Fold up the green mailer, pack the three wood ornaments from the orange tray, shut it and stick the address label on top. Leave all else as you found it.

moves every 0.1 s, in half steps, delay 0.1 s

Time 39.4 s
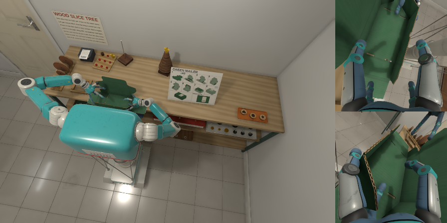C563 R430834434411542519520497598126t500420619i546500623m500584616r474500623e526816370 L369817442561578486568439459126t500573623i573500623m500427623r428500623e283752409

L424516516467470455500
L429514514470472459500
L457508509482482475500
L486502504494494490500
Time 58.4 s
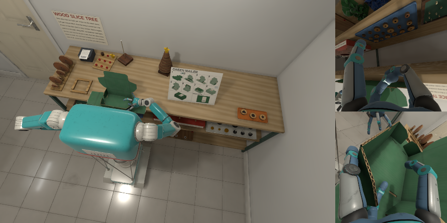C563 R431835434412544518519497598126t500415617i546500623m500596609r481500623e526816371 L351862417544553572415550515000t500492608i573500623m500507591r428500623e274787364

Rt500501501m500497503r488500502
Rr487500502
Rt500500501
Rr486500503
Rt500501500r485500503
Rt500502501r484500504
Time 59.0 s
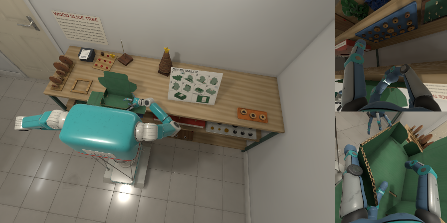C563 R431835434412543518518497598126t500412616i546500623m500595610r481500622e526816371 L351862417544553572415550515000t500492608i573500623m500507591r428500623e274787364

Rt500502502
hold
hold
Rt500519509m500497502r490500500
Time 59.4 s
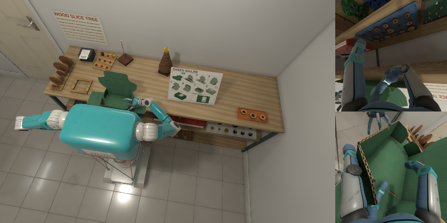C563 R431835434412543518518497598126t500412615i546500623m500595610r481500623e526816371 L351862417544553572415550515000t500492608i573500623m500507591r428500623e274787364

Rt500524511
Rt500530510r491500500
Rt500532508r489500502
Rt500524506r487500503
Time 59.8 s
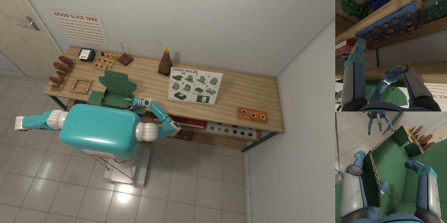C563 R430835434411543517518498598126t500432624i546500623m500597608r482500622e526816371 L351862417544553572415550515000t500492608i573500623m500507591r428500623e274787364

Rt500514505r486500504
hold
hold
hold
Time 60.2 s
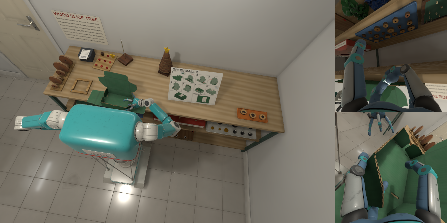C563 R430835433411543517518498598126t500431625i546500623m500597608r481500623e526816371 L351862417544553572415550515000t500492608i573500623m500507591r428500623e274787364

hold
R500516500499500502500
R500516500499496502500 L498498499500498500500
R500516500499496502500
R502516501500494500500 L499500497500498500500
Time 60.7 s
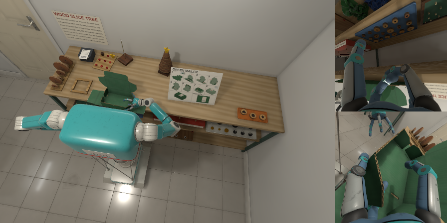C563 R430835433411543515516498599126t500432625i546500623m500597607r481500623e526816371 L351862417543553573414550515000t500492608i573500623m500507591r428500623e274787363

R503514499500494500500 L499500497498496499500
R503514499499494502500
Rt500491496r490500501 L500498500
Rt500483492
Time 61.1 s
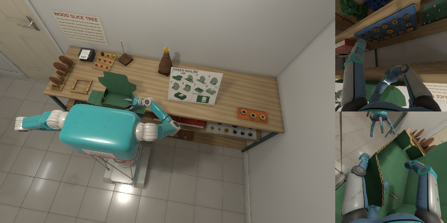C563 R430836433410543513513498599126t500432625i546500623m500598607r482500623e526816372 L351862416542553573414550513000t500492608i573500623m500507591r428500623e275787363

Rt500480490r491500500
Rt500487492
Rt500495497
R503514499499496502500t500505503r488500502
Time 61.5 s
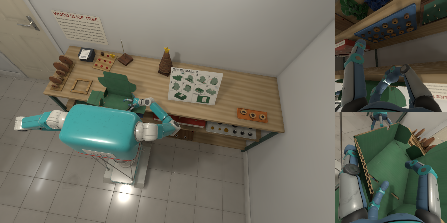C563 R430836433411543513513498599126t500411614i546500623m500598607r484500621e526816372 L351862416542553573414550513000t500492608i573500623m500507591r428500623e275787363

hold
hold
Rr486500503
Rt500503502r485500504
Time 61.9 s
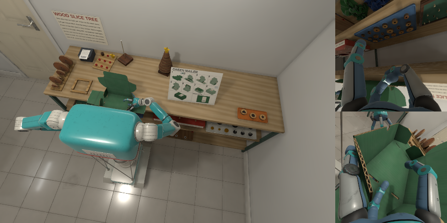C563 R430836433410543512513499599126t500414616i546500623m500598607r483500622e526816372 L351862416542553573414550513000t500492608i573500623m500507591r428500623e275787363

Rt500515507r484500504
Rt500514506r485500504
Rt500511505
Rt500505502m500492507r487500503
Rt501503501m500491507r489500501
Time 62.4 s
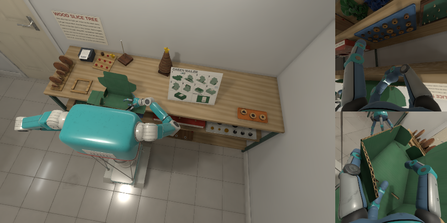C563 R430836433410542512512499599126t500421620i546500623m500598607r482500623e526816372 L351862416542553573414550513000t500492608i573500623m500507591r428500623e275787363

Rr491500500
Rt501503501m500492507r493500499
hold
hold
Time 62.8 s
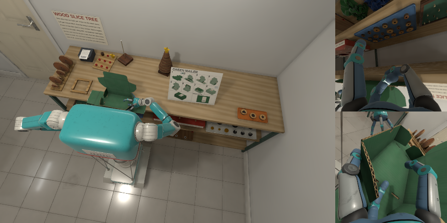C563 R430836433410543512513499599126t500421619i546500623m500597607r485500621e526816372 L351862416542553573414550513000t500492608i573500623m500507591r428500623e275787363

hold
hold
Rt500521505m500499501r486500505
Rt500525505m500498501r485500505
Rt500529505m500498501r484500505
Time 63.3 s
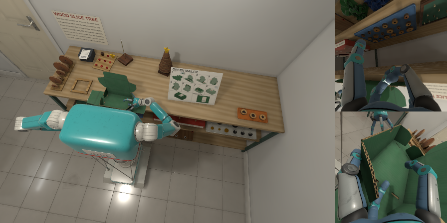C563 R430836433410543512512498599126t500427621i546500623m500598606r483500622e526816372 L351862416542553573414550513000t500492608i573500623m500507591r428500623e275787363

Rt500531501m500497503
Rt500528500m500496503r488500502
Rt500526501r490500501
hold
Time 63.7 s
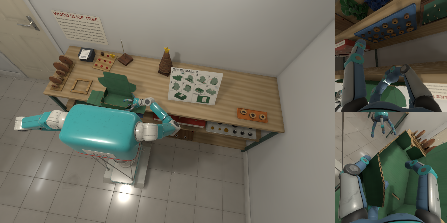C563 R430836433410543511512499599126t500441623i546500623m500598607r482500623e526816372 L351862416542553573414550513000t500492608i573500623m500507591r428500623e275787363

hold
hold
hold
L501500523500502500500
